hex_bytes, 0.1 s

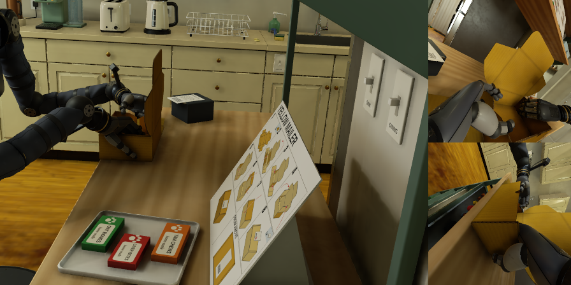R -199 539 1311, 65 76 0, 5 -4 100, 11, tips 16 37 124, 21 62 124, 4 62 125, -12 62 121, -27 65 109. L -229 491 1525, -2 23 -97, -99 12 5, 54, tips 24 -14 124, 24 -82 125, 10 -82 125, -10 -41 65, -21 -40 58. Base. Camera 1425, 2 35 94, 100 -5 0

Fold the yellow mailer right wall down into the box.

800800800800800800FFF8008008008008008008008008007FF7EB7F68007F38008008008008008008006AD800800800800800800800800800800800800800800800800800800
